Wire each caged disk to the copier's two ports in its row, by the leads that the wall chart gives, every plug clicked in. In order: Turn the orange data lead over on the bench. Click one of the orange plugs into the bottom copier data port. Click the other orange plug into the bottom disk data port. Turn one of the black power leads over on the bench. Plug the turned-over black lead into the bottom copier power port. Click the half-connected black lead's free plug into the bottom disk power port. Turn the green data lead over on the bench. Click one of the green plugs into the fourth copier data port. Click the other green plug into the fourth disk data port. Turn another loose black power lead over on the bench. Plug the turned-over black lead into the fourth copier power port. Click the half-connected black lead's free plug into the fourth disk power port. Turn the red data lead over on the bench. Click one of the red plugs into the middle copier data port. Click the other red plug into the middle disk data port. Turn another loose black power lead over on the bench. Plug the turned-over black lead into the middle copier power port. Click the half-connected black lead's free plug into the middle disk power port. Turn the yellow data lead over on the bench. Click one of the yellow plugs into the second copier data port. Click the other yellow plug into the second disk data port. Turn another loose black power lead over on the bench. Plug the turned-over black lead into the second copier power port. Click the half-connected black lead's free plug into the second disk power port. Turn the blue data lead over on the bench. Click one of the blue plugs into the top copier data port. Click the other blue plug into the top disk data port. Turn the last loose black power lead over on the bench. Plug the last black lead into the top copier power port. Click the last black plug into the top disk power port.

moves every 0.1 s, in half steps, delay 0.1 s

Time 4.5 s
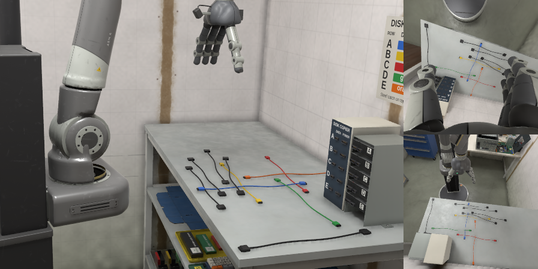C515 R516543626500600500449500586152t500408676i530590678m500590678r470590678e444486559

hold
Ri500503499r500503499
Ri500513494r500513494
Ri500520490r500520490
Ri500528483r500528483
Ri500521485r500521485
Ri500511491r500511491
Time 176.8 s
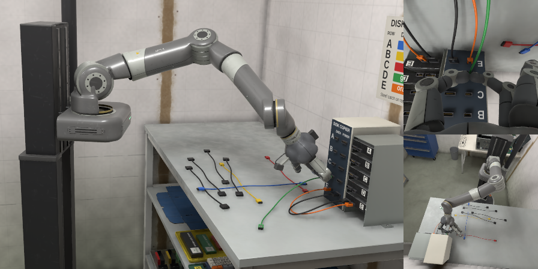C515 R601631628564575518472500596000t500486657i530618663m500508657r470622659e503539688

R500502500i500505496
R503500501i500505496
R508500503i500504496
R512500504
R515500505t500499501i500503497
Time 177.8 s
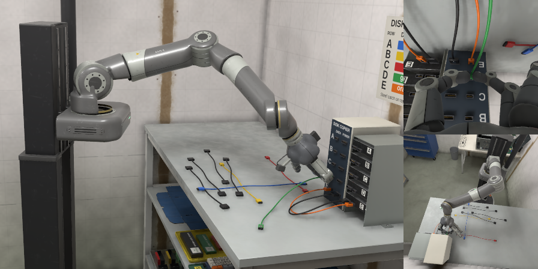C515 R603632628564575518473500596004t500487655i530625656m500514659r470625657e504540688

Rt500501501i500494505m500495499r500494505
Rt500503499i500493506m500491496r500493506
R516496508t500503499i500493506m500490496r500492506
R507494508t500502500i500492506m500492497r500492506
R498490505t500502501i500492506m500494498r500492506
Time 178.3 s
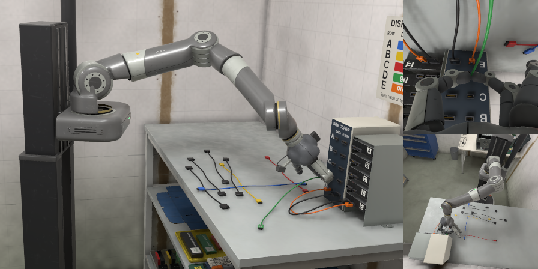C515 R603632628564574518473500596000t500488654i530619662m500510657r470618662e504540688

R490486502t500501501i500496503m500496498r500496503
R484480498t500497502i500504497m500502500r500504497
R483480496t500493501i500510492m500508501r500511492
R488484496t500492502i500511491m500510503r500512490e497494503
R495492498m500508502
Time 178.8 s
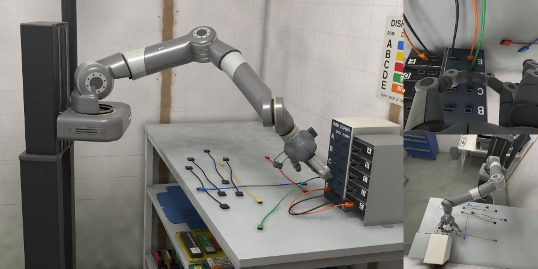C515 R600628628565574518473500596006t500484657i530619662m500513658r470620661e502536689

hold
Rr500503497
Rt500499500r500503497
Rr500503497
R496496500
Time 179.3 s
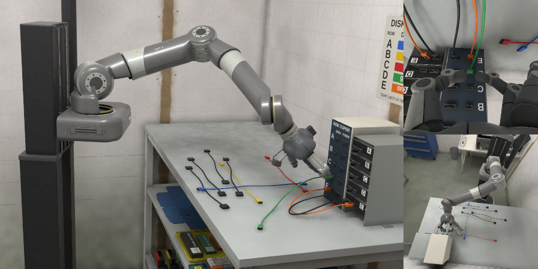C515 R599627628564574518473500596016t500479658i530624657m500519660r470619662e502536689

R490486497501498502500r500503497
R478476489499494507500r500503497
R466468479496490512500r500503497
R458470472494482522500
R454478460489472532500r500505496
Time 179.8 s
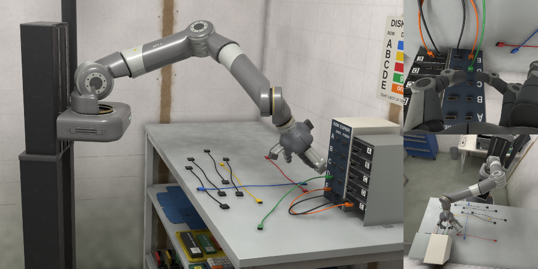C515 R592621624555581521465500594017t500479658i530624657m500519660r470616665e501530685

R451488453487468538500r500506495
R450498451483468539500
R451504449482466540500r500505496
R453508448479466539500r500505496
R451514449476466538500r500505496
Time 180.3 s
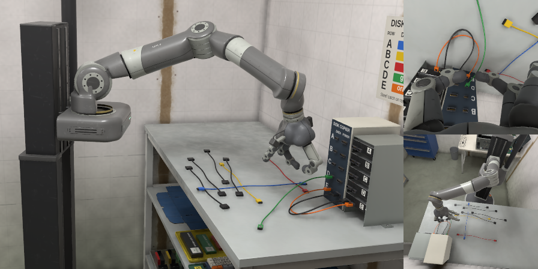C515 R578621610518597517438497578017t500479658i530624657m500519660r470621660e503533673

R453516452474466536500r500503497
R455518453472466533500
R455522453470466532500
R457524457467466531500
R458526461466466527500e509542548
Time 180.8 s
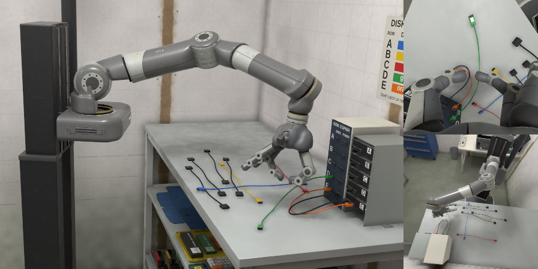C515 R564626597486599491417493556017t500479658i530624657m500519660r470624657e506541673

R459526463463466526500
R461528466462466524500
R465532471463468519500
R467536472462470518500
R471538475467474513500
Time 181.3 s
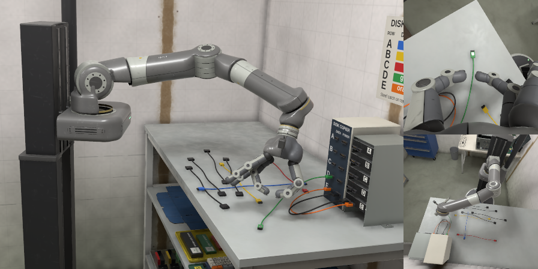C515 R553634587476585453405490531017t500479658i530624657m500519660r470624657e506554691

R476540477474478510500
R479536480481484507500
R487526488488492503500
R491516495494496500500
hold
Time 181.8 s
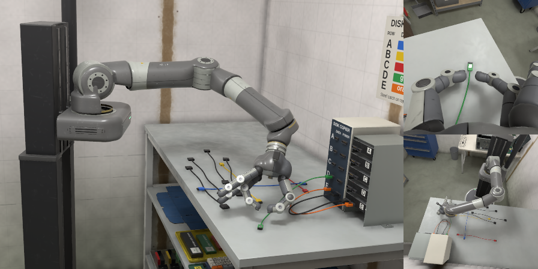C515 R549642582479575438403489520017t500479658i530624657m500519660r470624657e505563700

hold
hold
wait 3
R498506494498500501500
R496512489497502503500
R496520484495502504500
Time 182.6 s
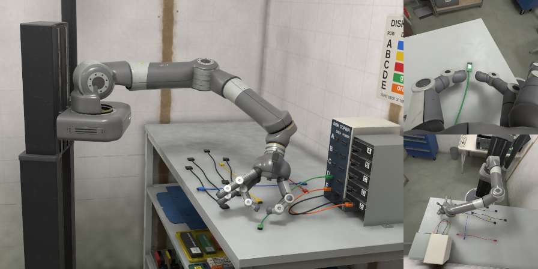C515 R548643581478574437403489520017t500479658i530624657m500519660r470624657e505566699

R496524484494502502500
R496526489
R498524494
R497518499
R498512501
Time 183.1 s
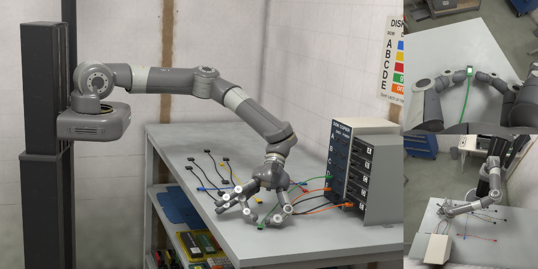C515 R547649578476572435403487522017t500479658i530624657m500519660r470624657e505571697

hold
hold
R500500500t500504500m500496500
Rt500505500m500495500
hold
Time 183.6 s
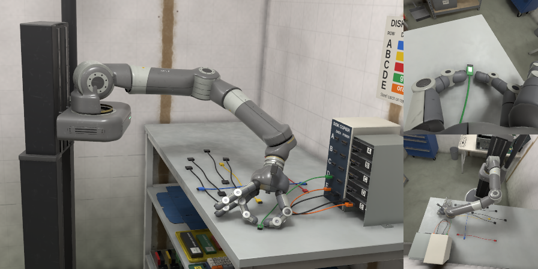C515 R547650578476572435403488522012t500482658i530624657m500516660r470624657e505572697

Rt500504500m500495500
Rt500503500m500495500
Rt500501498i500499501m500495497r500498501
Rt500504496i500493506m500490493r500493506
Rt500507495m500486491r500492506
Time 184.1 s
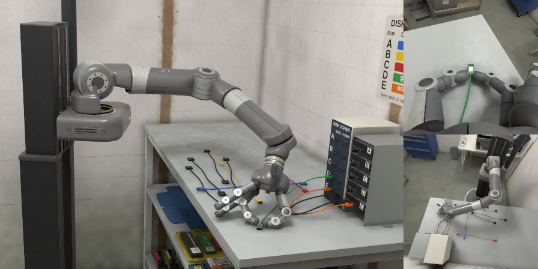C515 R547650578476572435403488522008t500483658i530623659m500514660r470622659e505572697

Ri500492506m500487492r500492506
Rt500509495i500492506m500486493r500492506
Rt500510495i500492506r500492506
Ri500492505
Ri500492505m500486492r500492506
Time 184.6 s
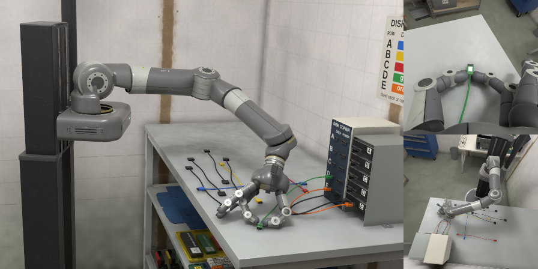C515 R547650578475572436403487522007t500483658i530610668m500514660r470617663e505572697

R502500499i500492505
R504494499i500492505r500492505
R506486498499498498500
R509472496501492497500i500496502r500492505
R513460495505486496500r500492505
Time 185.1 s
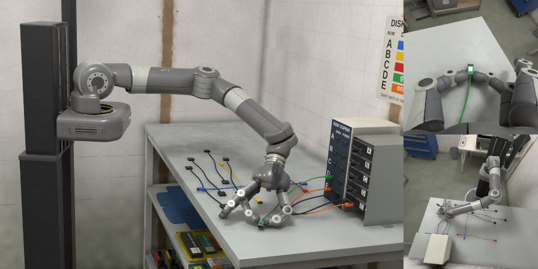C515 R548647578477573435403487519007t500483658i530600675m500514660r470609668e505569697

R521456494511476496500i500498500r500492505
R529456491513466495500i500498501r500492504
R534458488516458496500i500497501r500492504
R537462489518454497500i500497501r500493504
R543464489518450497500
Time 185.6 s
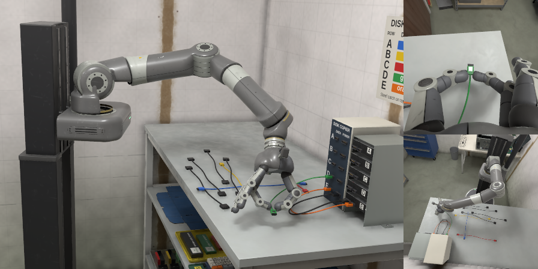C515 R556637576498580441401489489007t500483658i530596676m500514660r470598674e505550695

R546464492516450498500
R550464497513450499500
R555468502508450499500
R556472505506448498500
R558474509506448498500
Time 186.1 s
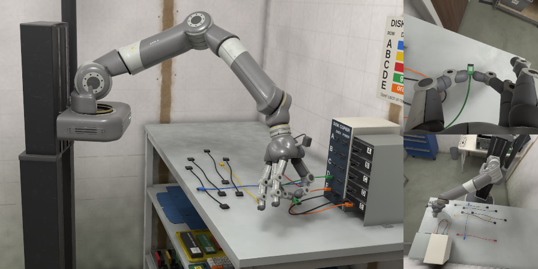C515 R572627575526587457421493439007t500483658i530595676m500514660r470595676e498521672

R557476514506448498500
R556482521504448499500
R554488526503448497500
R552494528503448497500
R547500531502450495500
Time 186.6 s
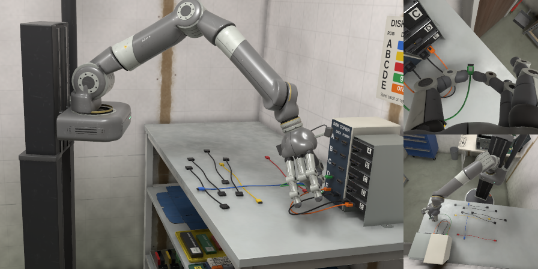C515 R588622582544587477460496409007t500483658i530595676m500514660r470595676e492513653

R543506537503450490500
R538510536503450486500
R533514534504450483500
R532518530504452483500
R533518528506456483500
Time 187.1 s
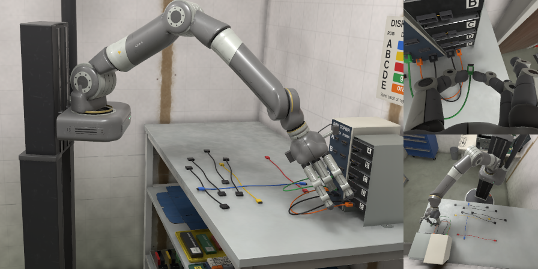C515 R599624591559581501506497400007t500483658i530595676m500514660r470595676e486515632

R531518524507466486500
R533518517506476489500
R532518515504484494500
R527516513503492497500
R520512511
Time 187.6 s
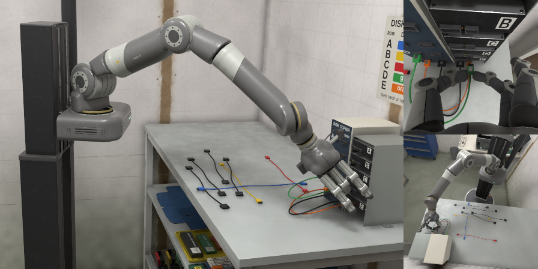C515 R608628596563576517527499404007t500483658i530595676m500514660r470595676e488526622

R513508506
R505504502500500500500
hold
hold
hold
hold
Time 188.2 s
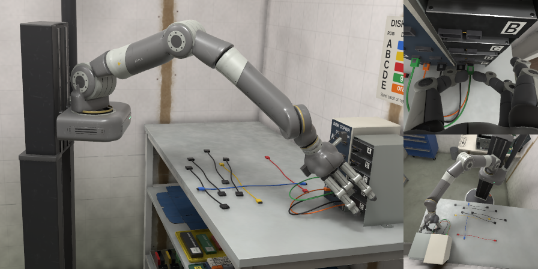C515 R610629597563576517527499404007t500483658i530595676m500514660r470595676e489528622

R503500501
hold
R503500501498500501500
R504498500
R504498500498500501500
R503500501
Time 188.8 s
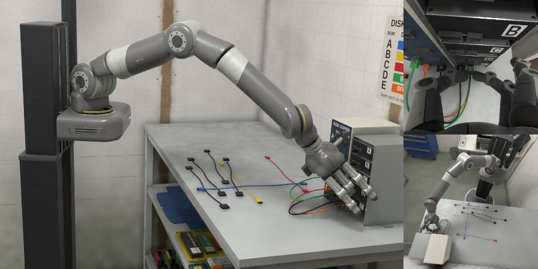C515 R611629597563576517527499404007t500483658i530595676m500514660r470595676e490528624

hold
hold
hold
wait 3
R500500500498500501500
hold
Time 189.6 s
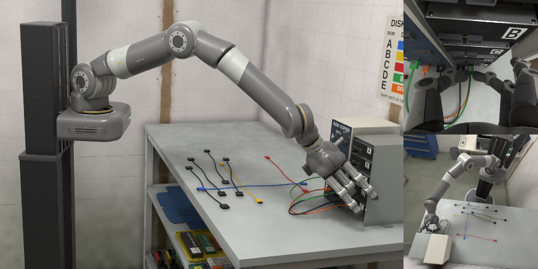C515 R611629597563576516527498404007t500483658i530595676m500514660r470595676e490528624

R503500501496500500500
R504500500
R505500502
R505500502498500501500
hold
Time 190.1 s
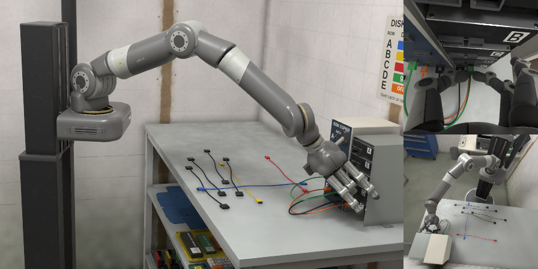C515 R612629598563577514527496404007t500483658i530595676m500514660r470595676e490528625

R503500501
R503500501
hold
R502500499
hold
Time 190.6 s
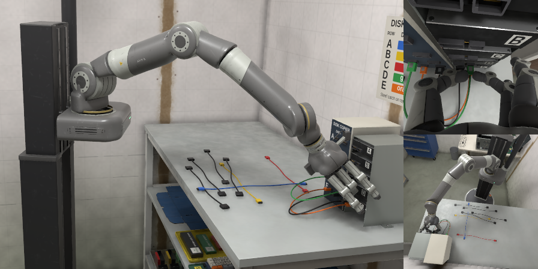C515 R612629598562577514527495404007t500483658i530595676m500514660r470595676e491528626

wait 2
Rt500505497m500493496
Rt500499500m500499500
Rt500498500m500501500
Rt500497500m500503500
Ri500502499r500502499
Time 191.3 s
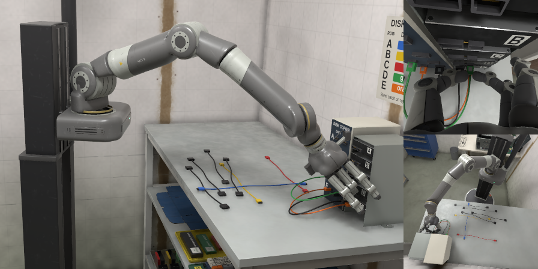C515 R613629598563577514527495404008t500483658i530595676m500514660r470595676e491529626

Rt500499500i500515492r500515492
R496500500502500499500i500517491r500517491
R490500497506500498500i500516490r500516490
R488500496507500497500i500515490r500514490
R486500497507498497500t500501500i500512491r500512490
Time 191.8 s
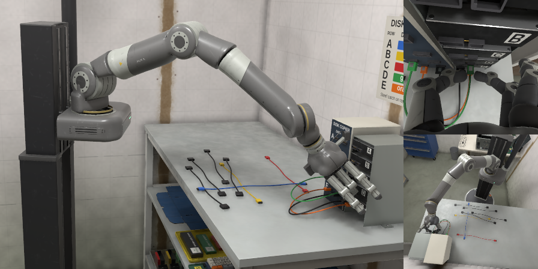C515 R611629598563576516527498404013t500481658i530612666m500517660r470613667e490528623

R488502498506498498500t500502499i500509493m500497499r500510492
R495502498t500507497i500501499m500490495r500501499
R500506500t500502499i500504496m500496498r500502498
R501508502t500507497i500501499m500490495r500496503
R500508500t500500501i500504496m500500501r500502498
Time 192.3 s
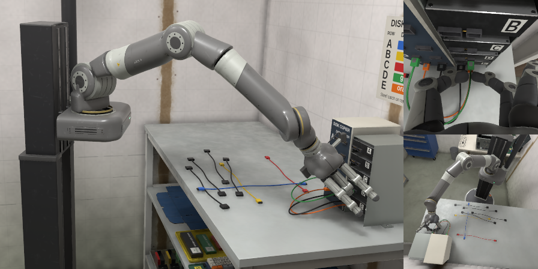C515 R610630597564574519528500404003t500484657i530620661m500510657r470622659e488529621

R499506498i500505496m500504503r500503498
R500504500m500507504
Rm500504502
R503500501
R508498503
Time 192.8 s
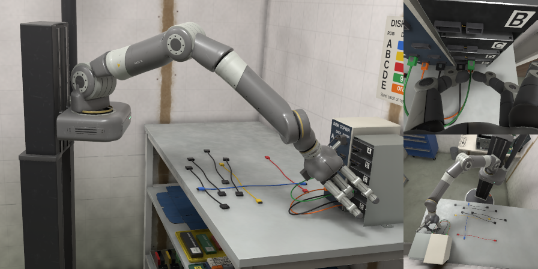C515 R610632597564574519528500404005t500485657i530624657m500513660r470625657e489530621

R512500504
R512500504
R515498505
R519498505t500499502
R522498506
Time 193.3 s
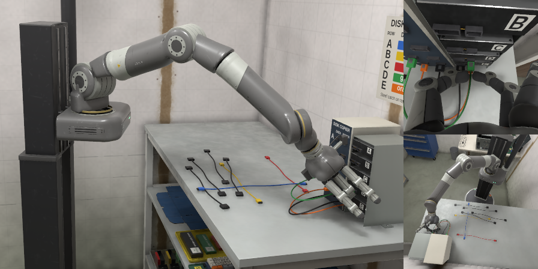C515 R611632597564575519528500404005t500485656i530625657m500513660r470625657e490531621

R523498508t500499503
R523498508t500498503m500500501
Rt500501501i500498502m500496499r500498501
R520498507t500503500i500494505m500493497r500494505
R516496508t500506499i500493506m500490495r500493506
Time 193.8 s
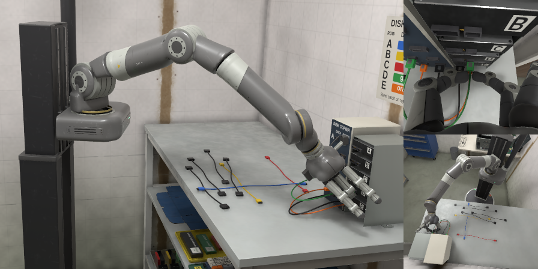C515 R611632597564574519528500404003t500484655i530624658m500511658r470623658e490532621

R508494503i500492506m500493496r500492506
R498490501t500503501i500492506m500495498r500492506
R489486500i500496503m500497499r500496503
R484480498t500497501i500503498m500502500r500503498
R483480496t500493501i500509492m500508500r500510493
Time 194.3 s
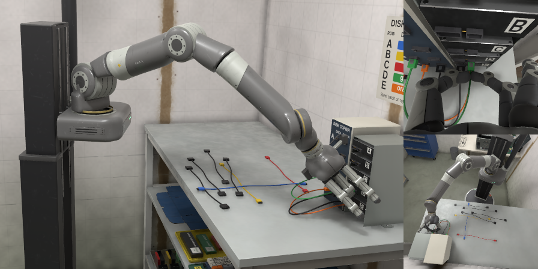C515 R610630598564574519528500404000t500487656i530614666m500510659r470614666e488528621

R484484493t500492501i500510492m500510501r500510492
R491492495
R497498499500500500500t500497501m500504501
R500502504r500501499
R501500504
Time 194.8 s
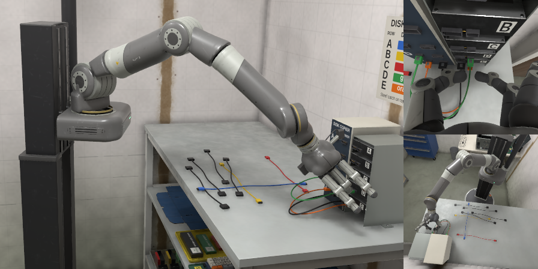C515 R608627596564574518527500404016t500479657i530625657m500519660r470624657e486525621

hold
hold
hold
hold
hold
R494492500t500495500m500505500
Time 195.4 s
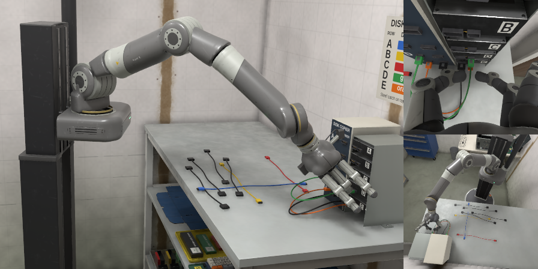C515 R608627597564574518527500404017t500479658i530625657m500519660r470625657e486526621

R484482502
R472472511t500496500
R463470526499498503500
R456474546497492508500
R453480564494488513500
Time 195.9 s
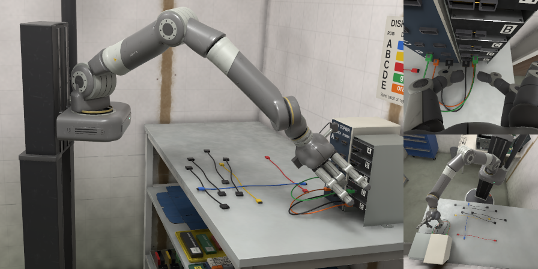C515 R601622601563575518528500404026t500475658i530625657m500524660r470625657e481514623

R451490576492484518500
R452496584490478523500
R454500588487474527500
R454502590485474528500
R455502592484474526500
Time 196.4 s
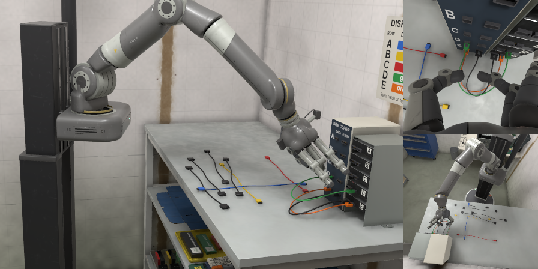C515 R587620623545587521546497411026t500475658i530625657m500524660r470625657e480503641

R453504592483474526500
R454506594480476525500
R455506596479476523500
R455508596479474523500
R455508598477474522500
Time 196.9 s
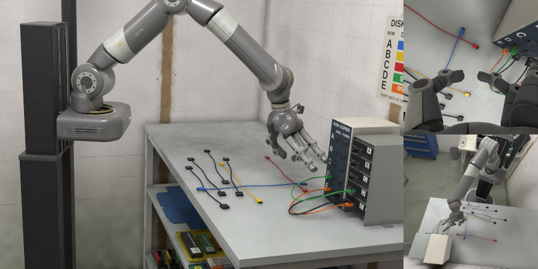C515 R574621648521597512566495425026t500475658i530625657m500524660r470625657e480498662

R455512598476474521500
R457510597475474519500
R458512593474474517500
R457512591474474517500
R457514591474476515500
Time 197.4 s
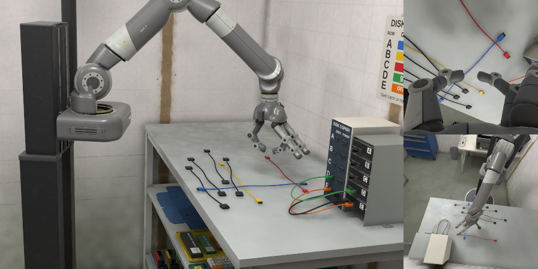C515 R561625674504600493583493445026t500475658i530625657m500524660r470625657e478498684

R458514588471476514500
R460514587470474512500
R461514585471474509500
R460516583471474508500
R461518580470476506500
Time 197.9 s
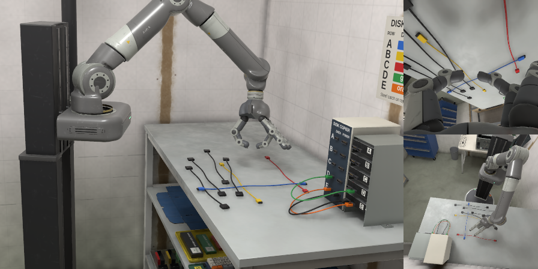C515 R550628695498596471594491466026t500475658i530625657m500524660r470625657e475501702

R464520577470476506500
R465522573471474503500
R465522568473476502500
R464524566475478502500
R467526563478482500500
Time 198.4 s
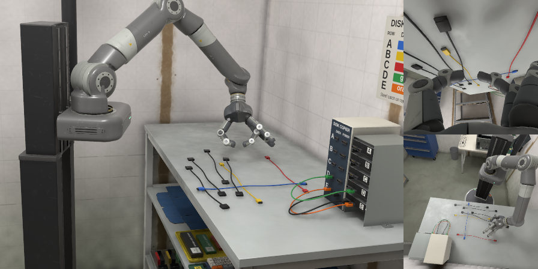C515 R539634717506583444599489494026t500475658i530625657m500524660r470625657e466513727

R470528560482486499500
R475530549489492500500
R478528541496496500500
R486520529
R490512519
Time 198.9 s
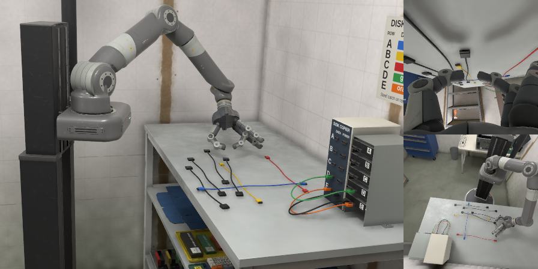C515 R532641731512576436599488505026t500475658i530625657m500524660r470625657e462522738

R495504509
hold
hold
hold
hold
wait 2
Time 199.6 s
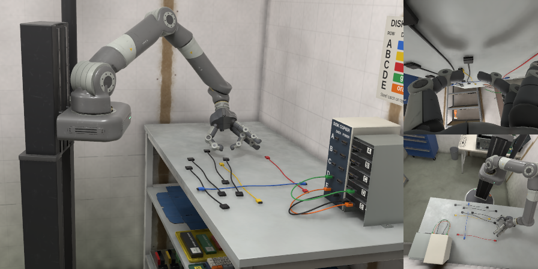C515 R531642732512576436599488505026t500475658i530625657m500524660r470625657e462522738

R501510497500498500500
R500522494
R497530493500498500500
R499532496
R499526498500498500500
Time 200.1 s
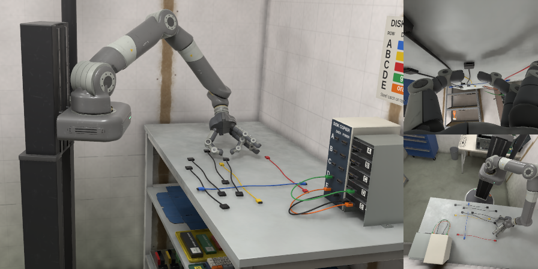C515 R531648731513576436599488506026t500475658i530625657m500524660r470625657e463525739

R499516498
R500508500
R500502500
hold
Rt500506500m500496500
Rt500507500m500495500
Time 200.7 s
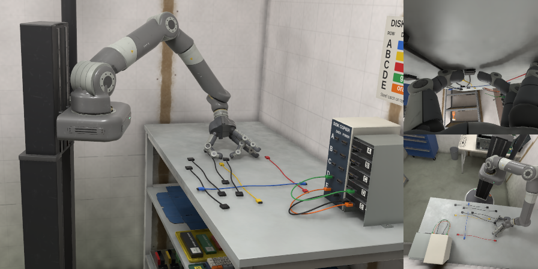C515 R531650731513576436599489507026t500474658i530625657m500524660r470625657e464527740

hold
Rm500495500
Rt500499500m500499500
Rt500500499i500499501m500497498r500499501
Rt500503498i500495504m500493497r500494505
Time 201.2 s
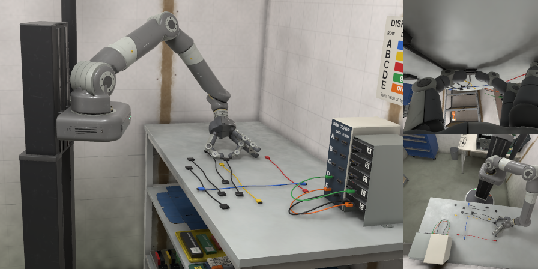C515 R531650731513576436599489507017t500479658i530625657m500519660r470625657e464527740

Ri500491508r500493506
Rr500492506
Ri500492506r500492506
Ri500492506r500492506
Ri500492506r500492505
